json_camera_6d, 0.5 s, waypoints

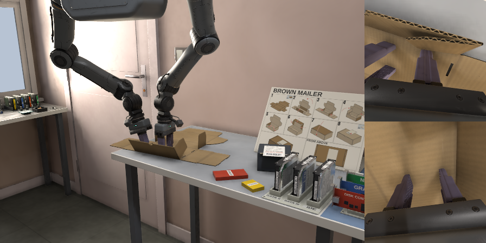R -72 122 1531, 3 97 25, -53 23 -82, 50. L -160 115 1545, 29 95 7, -80 20 57, 0. Base. Camera 1307, -3 -97 -25
{"right": {"position": [-0.072, 0.122, 1.531], "rotation": [0.849, 0.105, -0.518, -0.528, 0.225, -0.819], "gripper": 0.050}, "left": {"position": [-0.160, 0.115, 1.545], "rotation": [-0.526, 0.220, -0.822, -0.799, 0.204, 0.566], "gripper": 0.000}, "base": [0.000, 0.000, 0.000]}

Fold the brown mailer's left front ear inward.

{"right": {"position": [-0.071, 0.130, 1.531], "rotation": [0.850, 0.104, -0.516, -0.525, 0.226, -0.820], "gripper": 0.050}, "left": {"position": [-0.151, 0.036, 1.618], "rotation": [-0.527, 0.238, -0.816, -0.825, 0.091, 0.559], "gripper": 0.000}, "base": [0.000, 0.000, 0.000]}
